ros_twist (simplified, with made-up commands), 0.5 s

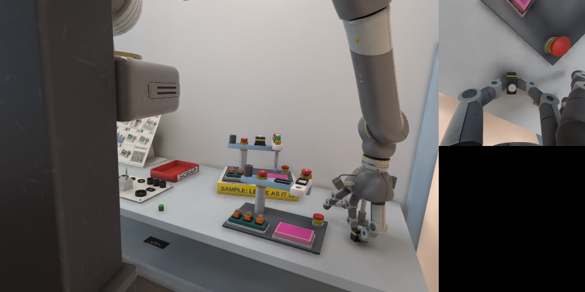R 388 -511 31, 7 2 -100, 93 36 7, 14, tips 0 -20 175, 30 119 162, 0 17 178, -30 120 161. Base. Camera -338 -290 385, 95 22 -21, 23 -97 4

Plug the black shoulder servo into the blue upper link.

twist: {linear: {x: 0.000, y: 0.002, z: 0.076}, angular: {x: 0.00, y: 0.00, z: 0.00}}
gripper: {position: 0.001}
thumb: {thumb_x: 0.000, thumb_y: 0.003, thumb_z: 0.001}
index: {index_x: 0.000, index_y: -0.025, index_z: 0.017}
middle: {middle_x: 0.000, middle_y: -0.002, middle_z: 0.000}
ring: {ring_x: 0.000, ring_y: -0.024, ring_z: 0.016}
cmd_vel: {linear: {x: 0.000, y: 0.000}, angular: {z: 0.000}}
